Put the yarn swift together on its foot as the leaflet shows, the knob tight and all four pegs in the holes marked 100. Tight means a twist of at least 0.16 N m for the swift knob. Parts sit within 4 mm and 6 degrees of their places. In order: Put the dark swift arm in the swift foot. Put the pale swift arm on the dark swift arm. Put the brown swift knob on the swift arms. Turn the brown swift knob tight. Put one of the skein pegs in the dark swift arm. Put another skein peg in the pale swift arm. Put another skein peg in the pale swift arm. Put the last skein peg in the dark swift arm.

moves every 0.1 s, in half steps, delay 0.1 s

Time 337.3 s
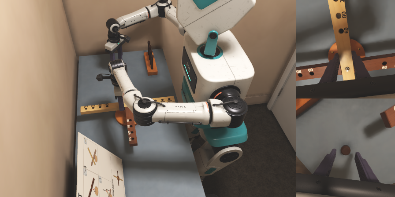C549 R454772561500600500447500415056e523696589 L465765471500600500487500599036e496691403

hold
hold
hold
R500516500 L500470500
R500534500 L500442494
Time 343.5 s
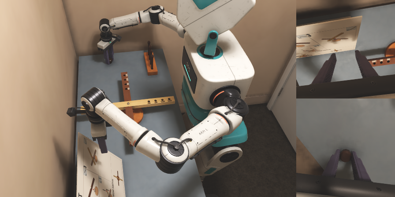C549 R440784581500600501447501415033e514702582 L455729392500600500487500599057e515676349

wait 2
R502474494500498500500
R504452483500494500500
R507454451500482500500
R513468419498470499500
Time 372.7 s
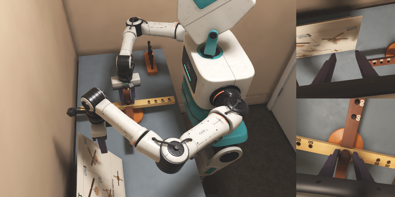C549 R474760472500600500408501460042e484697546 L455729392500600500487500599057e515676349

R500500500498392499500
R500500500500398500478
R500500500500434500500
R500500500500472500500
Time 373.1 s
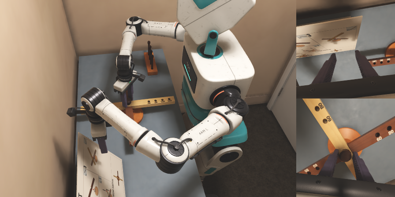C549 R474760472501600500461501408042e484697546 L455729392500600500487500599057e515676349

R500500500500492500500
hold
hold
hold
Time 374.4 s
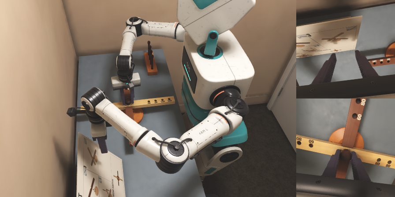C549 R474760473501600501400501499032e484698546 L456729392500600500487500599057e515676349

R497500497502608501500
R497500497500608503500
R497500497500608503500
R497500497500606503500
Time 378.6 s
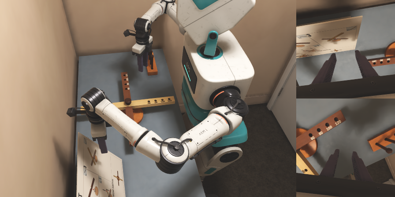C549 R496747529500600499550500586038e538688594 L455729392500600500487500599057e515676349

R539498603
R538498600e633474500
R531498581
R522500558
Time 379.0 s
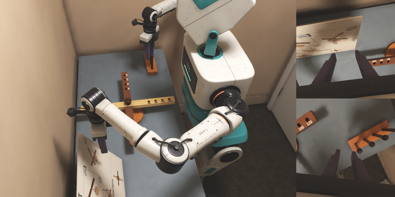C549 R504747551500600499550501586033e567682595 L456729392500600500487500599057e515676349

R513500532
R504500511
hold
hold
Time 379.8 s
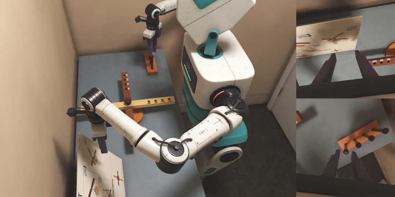C549 R507751556500600500550500587033e572681594 L455729392500600500487500599057e515676349

R500530500
R498526499500498500474
R500516500
R500508500
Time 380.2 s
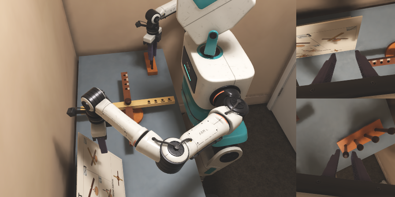C549 R507757556500600500549500587032e571680594 L455729392500600500487500599057e515676349

hold
hold
hold
hold
R500486500
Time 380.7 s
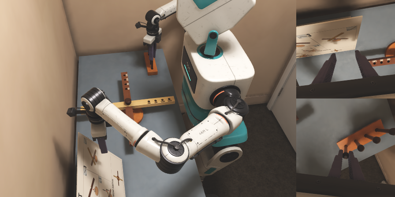C549 R507758556500600500549500587017e571680594 L456729392500600500487500599057e515676349

R500468500
R500454500e507510501
R500446500
R500434500
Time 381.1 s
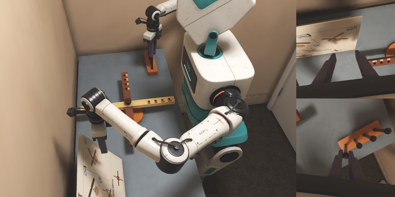C549 R507750556499600500549500587017e572681594 L456729392500600500487500599057e515676349

R500426500
R500438500
R500456500
R500478500
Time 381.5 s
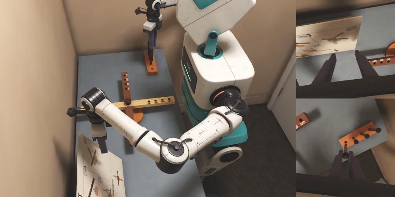C549 R507735556500600500549500587017e570682595 L455729392500600500487500599057e515676349

R500494500
hold
hold
R493500474
R488498443
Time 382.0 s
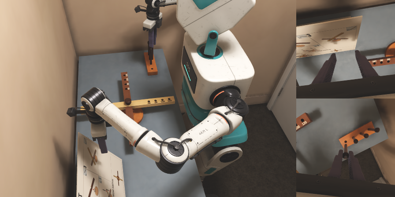C549 R506734556500600500550500587017e567682595 L456729392500600500487500599057e515676349

R483496421
R479496407
R480496400
R480496400
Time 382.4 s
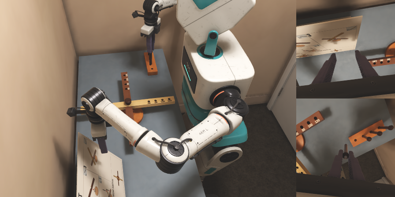C549 R503733538500600501549499587017e542686595 L456729392500600500487500599057e515676349

R480496400e359520457 Le500500500
R477496400
R477494400
R479496398e393488425 Le500500500
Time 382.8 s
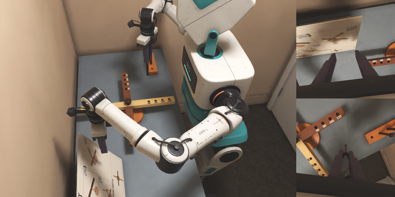C549 R498732516500600501549499587017e511690582 L455729392500600500487500599057e515676349

R480496397497500500500e411464422
R480494400e425456418
R480496400e435460416
R477496400e443468413
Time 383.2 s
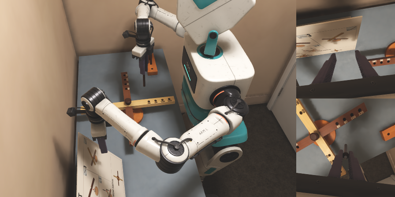C549 R494731493500600501550499587017e493681563 L455729392500600500487500599057e515676349

R477496400e448484406
R479496398e455490404
R479496398
R479494398
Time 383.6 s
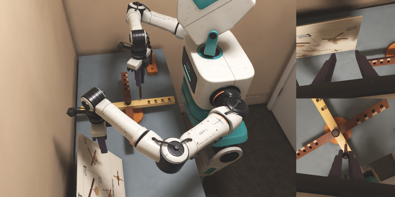C549 R489731471501600501550499587017e482678541 L455729392500600500487500599057e515676349

R477494400
R477494400
R477496400
R477496400
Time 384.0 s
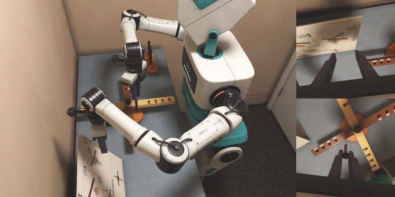C549 R485729449501600501550499587017e479676520 L455729392500600500487500599057e515676349

R478498403
R480504415
R487520447
R492532478
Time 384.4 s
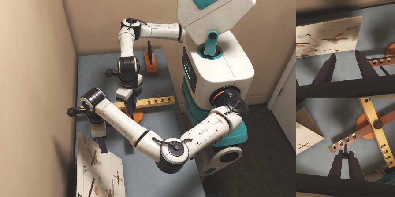C549 R481730430501600501550499587017e481675503 L455729392500600500487500599057e515676349

R495524496
hold
hold
hold
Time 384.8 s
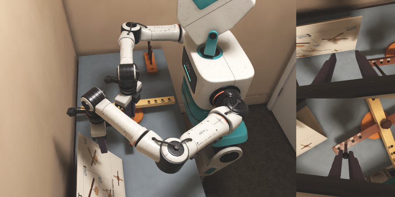C549 R480734428500600500550500587017e481677503 L455729392500600500487500599057e515676349

R500502500
R500508500
R500512500
R502512501
R502510501
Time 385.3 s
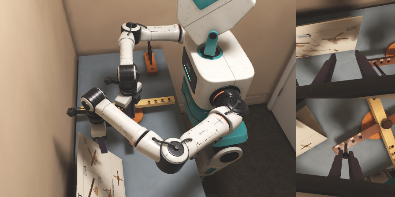C549 R480736428500600500550500587017e480678503 L455729392500600500487500599057e515676349

R499510502
R499512502
R500512500
R500510500
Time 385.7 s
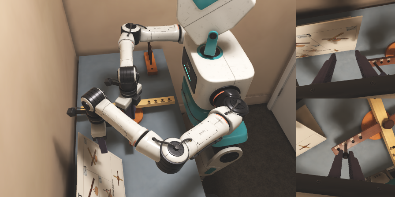C549 R480738429500600500549500587017e480679504 L455729392500600500487500599057e515676349

R500510500
R500510500
R500506500
hold
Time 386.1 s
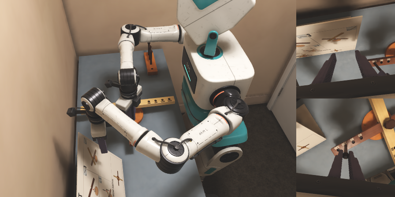C549 R480740429500600500550500587017e480680504 L455729392500600500487500599057e515676349

hold
R500500500500500500517
hold
hold
hold
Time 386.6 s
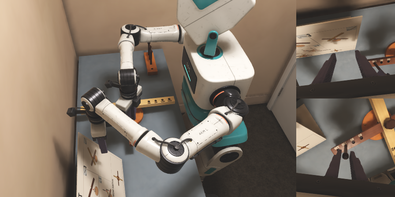C549 R480740429500600500550500587034e480680504 L455729392500600500487500599057e515676349

hold
hold
hold
hold
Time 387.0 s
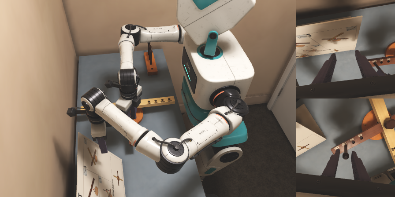C549 R480740429500600500550500587034e480680504 L455729392500600500487500599057e515676349

hold
R500470500
R500444506
R506446534
R511466567
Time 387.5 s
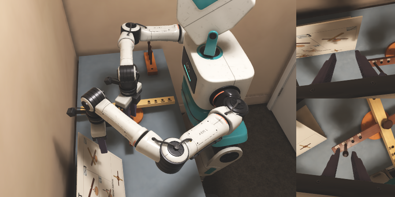C549 R480733430500600500549500587034e480676506 L456729392500600500487500599057e515676349

R516488589
R518506599
R519514602
R519516605
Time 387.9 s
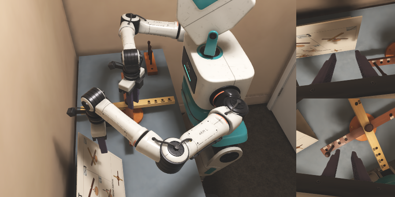C549 R483731447499600499550501587034e479676521 L455729392500600500487500599057e515676349

R519516605
R520514603
R520514603
R519516605
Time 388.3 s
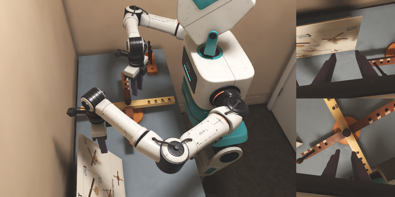C549 R488734472499600499550501587034e485681550 L455729392500600500487500599057e515676349

R519516605
R520514603
R520514603
R520514603
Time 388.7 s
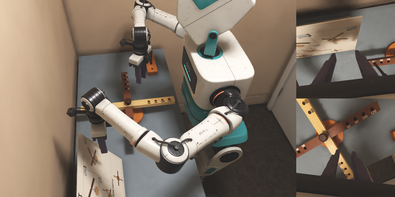C549 R492737495500600499550501587034e500685572 L455729392500600500487500599057e515676349

R520514603
R519514602
R517514604
R517514604
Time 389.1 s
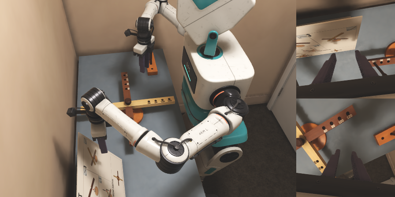C549 R496740518500600499549501587034e525687590 L455729392500600500487500599057e515676349

R519514602
R519514602
R517514604
R519514602e610502503
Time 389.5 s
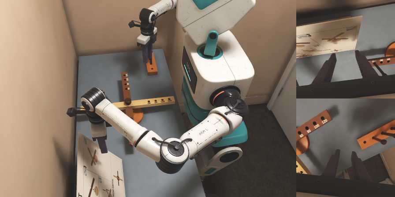C549 R500743541500600499550501587034e554687596 L455729392500600500487500599057e515676349

R519514602
R517512598
R515510581503500500500
R510508556
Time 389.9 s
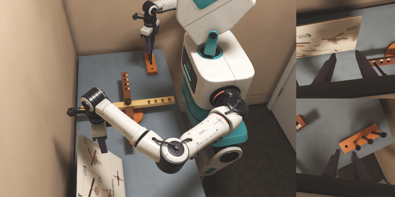C549 R504746562500600499550501587034e573687594 L456729392500600500487500599057e515676349

R505504528
R502500510
R499500502
hold
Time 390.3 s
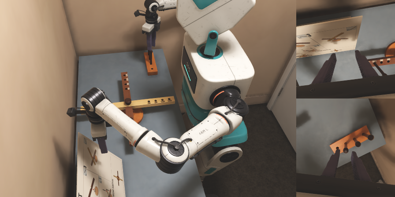C549 R505747568500600500550500587034e576686593 L455729392500600500487500599057e515676349

hold
hold
R500514500
R500530500
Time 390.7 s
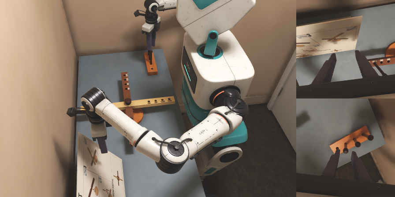C549 R505747568500600500550500587034e575686594 L455729392500600500487500599057e515676349

R501536498e503504500
R500534500
R500530500
R500526500500500500474
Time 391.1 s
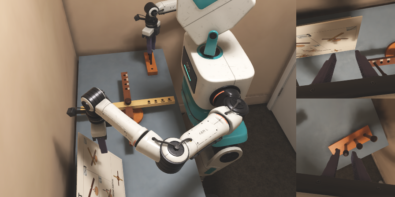C549 R505755568500600500550500587034e576686593 L455729392500600500487500599057e515676349

R500516500
R500506500
R498502499
hold
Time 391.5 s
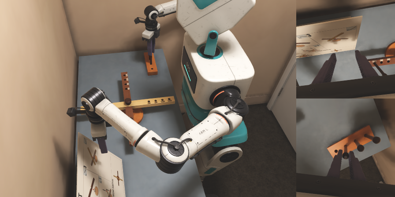C549 R505758568500600500550500587017e575686594 L455729392500600500487500599057e515676349

hold
hold
hold
R500484500
R500466500
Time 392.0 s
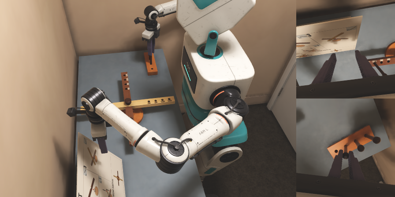C549 R505758568501600500550500587017e575686594 L455729392500600500487500599057e515676349

R502454501
R500448500
R500436500e490508502
R500426500
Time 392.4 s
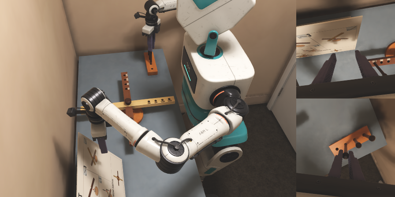C549 R505747568500600500550500587017e575687594 L455729392500600500487500599057e515676349

R500436500500500500500
R500456500e492486501
R500478500
hold
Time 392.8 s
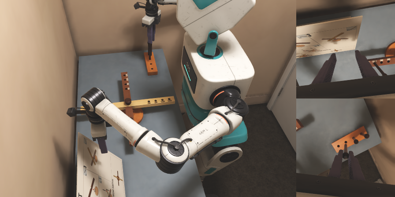C549 R505734568500600500550500587017e573685594 L455729392500600500487500599057e515676349

hold
hold
R482498477
R463498451
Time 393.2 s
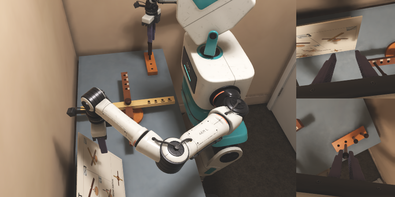C549 R504734566500600500550500587017e571685595 L456729392500600500487500599057e515676349

R449498431
R441496418
R436494415
R436496415
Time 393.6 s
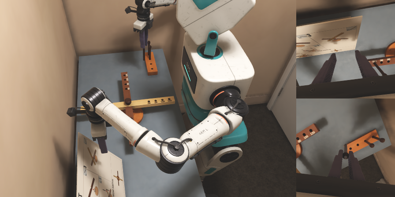C549 R491733549500600501550499587017e546686595 L455729392500600500487500599057e515676349

R436496415
R437496413
R436494412e387504451
R436494415e396500444
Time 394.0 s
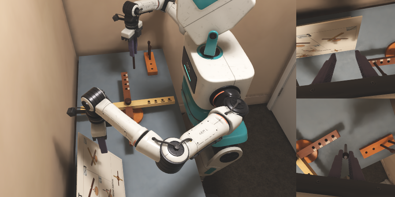C549 R477732530501600500550499587017e519689587 L455729392500600500487500599057e515676349

R436496415e405498439
R437498413e418482436 Le499502502
R434494413e431464436
R436494415e436468430
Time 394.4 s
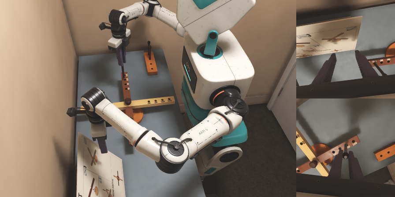C549 R463731511501600501550499587017e500685572 L455729392500600500487500599057e515676349

R436494415e438480422
R436496415e448472422
R434496413e453472416
R433494415
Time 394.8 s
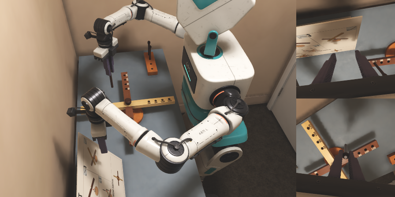C549 R449730492501600501550499587017e487679554 L455729392500600500487500599057e515676349

R436494415
R435496416
R436496417
R443502425
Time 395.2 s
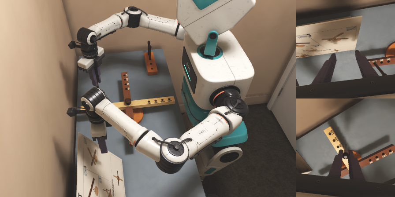C549 R435729473501600500550499587017e480677530 L455729392500600500487500599057e515676349

R463518453
R483534483
R493526499
R496510502
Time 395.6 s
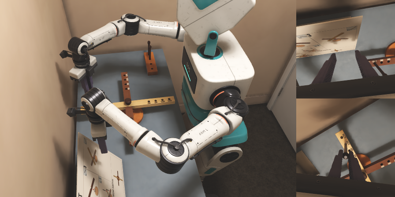C549 R430734466500600500550500587017e479679522 L455729392500600500487500599057e515676349

hold
R500500500
hold
R502504501
R502510501
